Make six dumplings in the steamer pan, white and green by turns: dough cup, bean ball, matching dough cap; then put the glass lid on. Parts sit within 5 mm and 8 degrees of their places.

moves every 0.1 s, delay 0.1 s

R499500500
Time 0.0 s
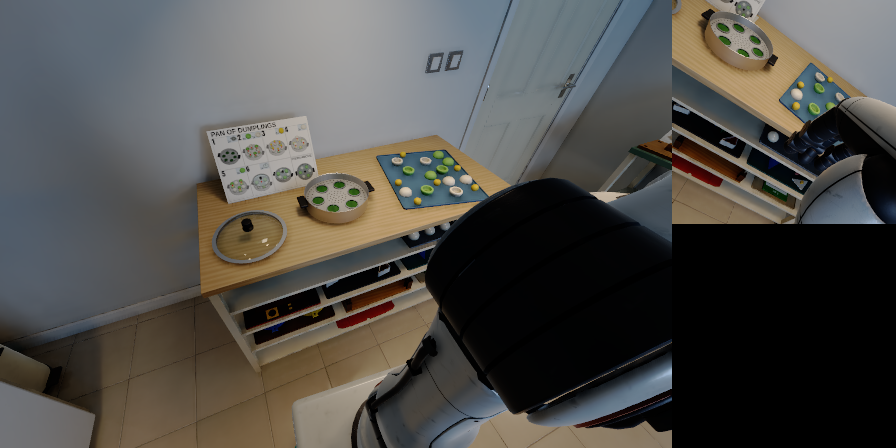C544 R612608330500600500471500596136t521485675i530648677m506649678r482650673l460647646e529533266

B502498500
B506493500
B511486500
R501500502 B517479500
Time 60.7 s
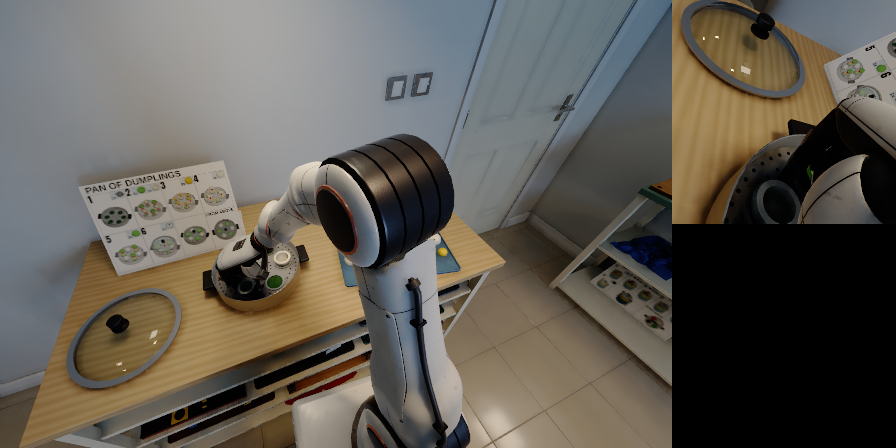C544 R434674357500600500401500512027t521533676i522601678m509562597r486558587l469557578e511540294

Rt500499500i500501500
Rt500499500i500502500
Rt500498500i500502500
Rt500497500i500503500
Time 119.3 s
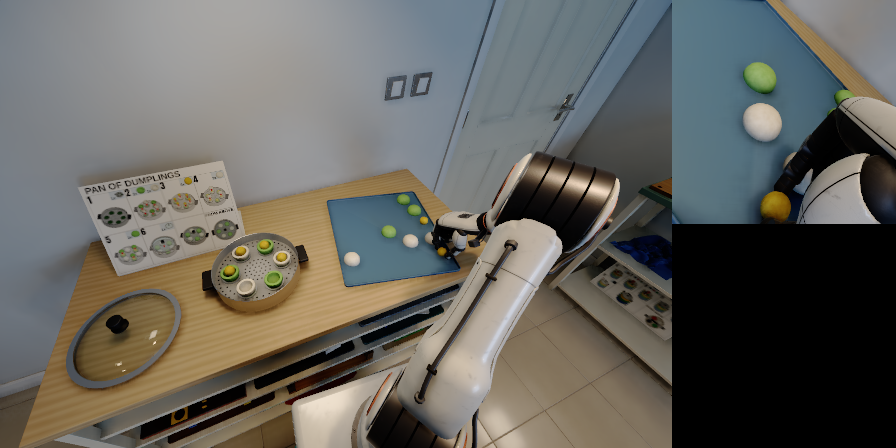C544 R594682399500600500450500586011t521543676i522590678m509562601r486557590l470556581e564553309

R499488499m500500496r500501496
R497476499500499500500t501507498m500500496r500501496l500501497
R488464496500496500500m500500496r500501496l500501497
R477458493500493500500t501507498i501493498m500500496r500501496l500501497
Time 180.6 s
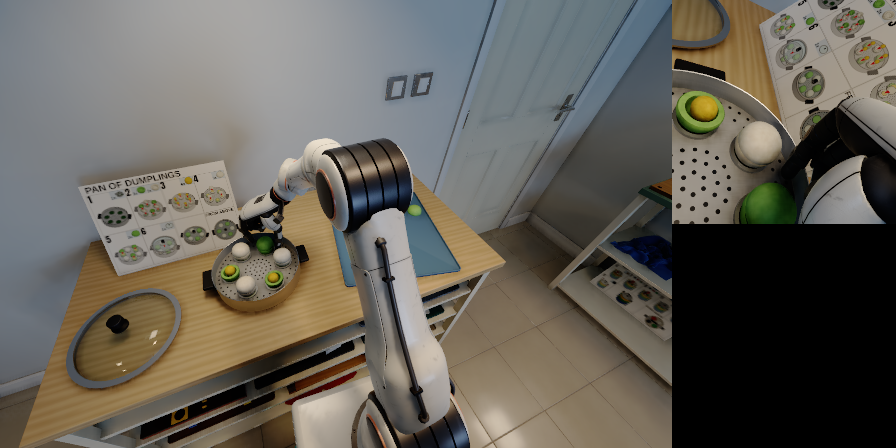C544 R440668398500600500402500521047t521519676i521614678m509562603r486558591l470555582e509551314

R502493500r500499502
R504483500
R515476505500504500500
R531477512500509500500
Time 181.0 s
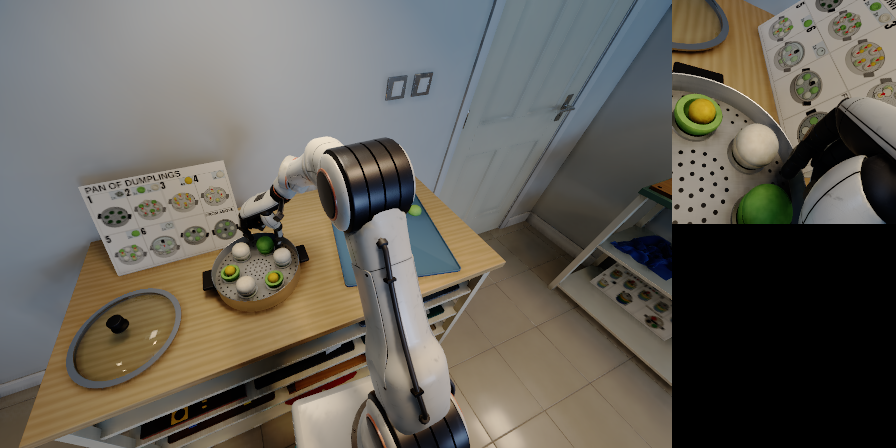C544 R440665398500600500402500521047t521519676i521614678m509562605r486557593l470555584e510550313

R544482517500512500500
R550488519500514500500
R552492520500515499500
R552495521500516499500
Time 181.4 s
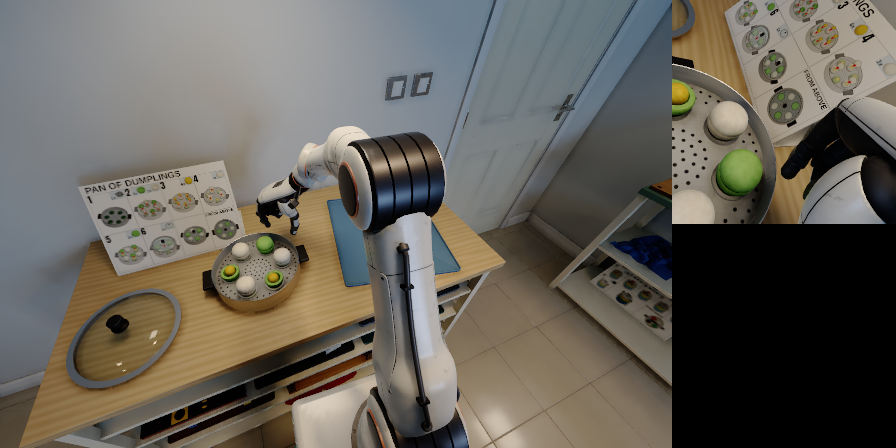C544 R457658405500600500407500537047t521519676i521614678m509562605r486557593l470555584e517546309

R551497521500516499500
R552498521500515499500
R553498521500515499500
R553499521501516499500
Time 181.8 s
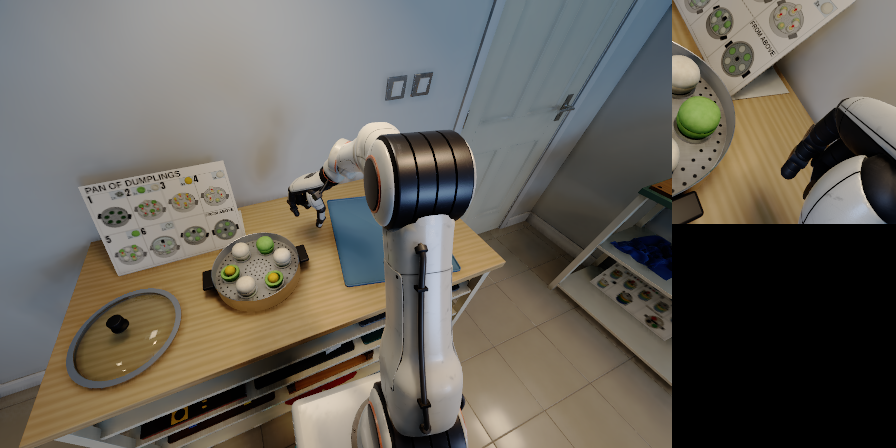C544 R479656414500600499418500558047t521519676i521614678m509562605r486557593l470555584e523544308

R552500520501516499500
R552500520500516499500
R552499521500516499500
R553499521501516499500
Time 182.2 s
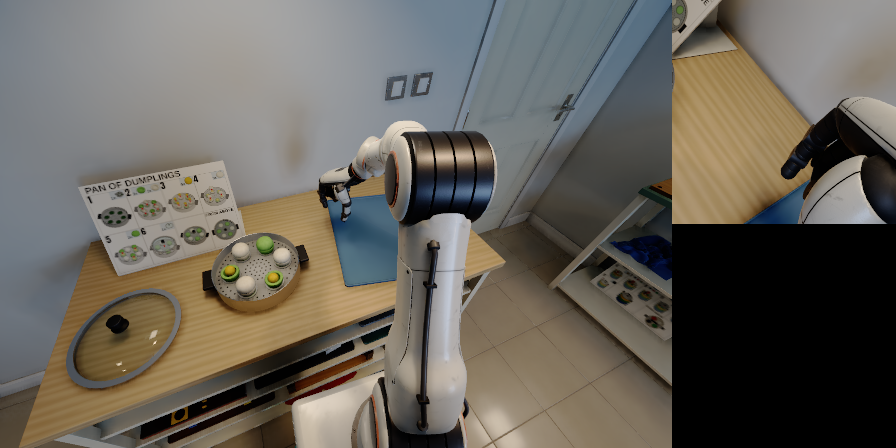C544 R501656423499600499434500575047t521519676i521614678m509562605r486557593l470555584e529545310

R552499520501515499500
R552500520500515498500
R552500521500516498500
R552499521501516499500
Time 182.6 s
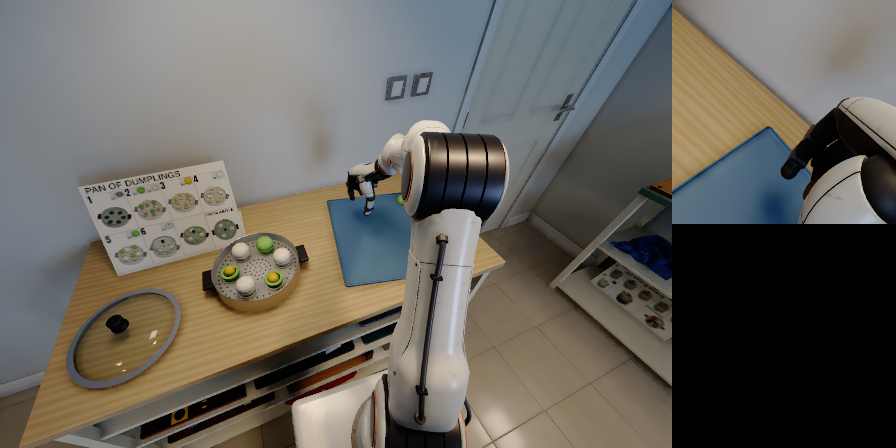C544 R524656433499600499453501589047t521519676i521614678m509562605r486557593l470555584e535547313

R551499520501516499500
R552500521501516499500
R551503521501516498500
R552505521501516498500
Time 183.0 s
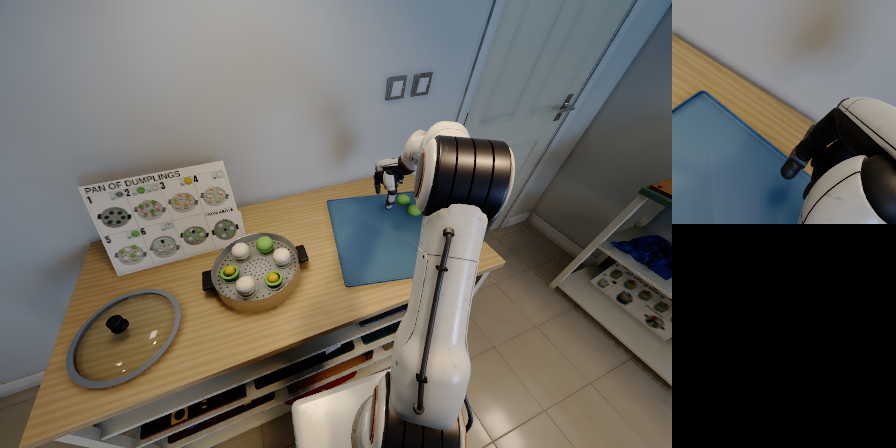C544 R546656442499600499476501597047t521519676i521614678m509562605r486557593l470555584e540551318

R550508520501516499500
R549512520501516499500
R545518519501516498500
R539524516501516498500
